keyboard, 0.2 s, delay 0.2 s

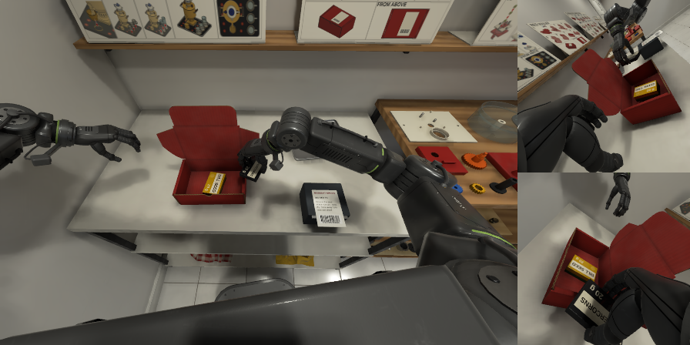R -16 442 338, 0 100 -1, -91 0 42, 51, tips 12 8 105, 18 71 105, 3 71 105, -10 71 102, -23 68 91. L -385 401 357, 21 97 11, -85 24 -47, 48, tips 12 -9 104, 18 -70 105, 3 -70 105, -10 -71 102, -23 -72 92. Base. Head -8 54. Camera 1339, 0 81 58, 100 0 0

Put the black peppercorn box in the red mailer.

R> a37 f4 q4 x15
